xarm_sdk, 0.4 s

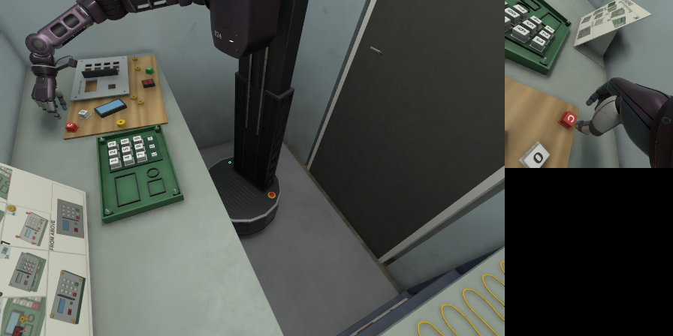R 595 -318 939, 0 0 -100, 70 72 0, 20, tips 12 17 104, 13 62 105, 5 37 62, -8 34 55, -18 33 50. Base. Camera 678 597 1501, -51 -39 -77, -68 73 7
arm.set_servo_cartesian([595.2, -317.6, 939.5, -179.9, 0.0, 135.9])
arm.set_gripper_position(213)
arm.move_thumb(12.2, 16.7, 104.4)
arm.move_index(12.6, 62.4, 105.5)
arm.move_middle(5.2, 36.6, 62.3)
arm.move_ring(-8.1, 33.7, 55.4)
arm.move_little(-18.1, 32.9, 50.0)
base.move(0.0, 0.0, 0.0)

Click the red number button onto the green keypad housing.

arm.set_servo_cartesian([596.0, -317.2, 887.2, -180.0, 0.0, 135.4])
arm.set_gripper_position(230)
arm.move_thumb(12.3, 15.4, 104.4)
arm.move_index(12.5, 63.3, 105.5)
arm.move_middle(5.1, 36.7, 61.9)
arm.move_ring(-8.1, 33.6, 55.1)
arm.move_little(-18.0, 32.9, 50.1)
base.move(0.1, 0.0, 0.0)
